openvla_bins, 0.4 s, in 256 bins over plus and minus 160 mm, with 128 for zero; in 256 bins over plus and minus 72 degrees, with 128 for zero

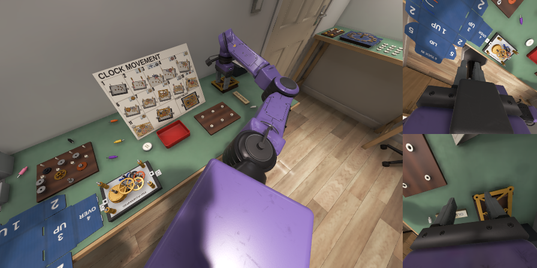R 116 -287 762, 0 60 80, -49 -70 52, 66. L -385 143 157, 0 59 81, 52 -69 51, 18. Base. Head -59 54. Camera 528, 0 -59 -81

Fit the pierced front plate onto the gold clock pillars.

145 107 158 127 125 124 178 128 128 128 128 128 128 49 128 128 128 128 128
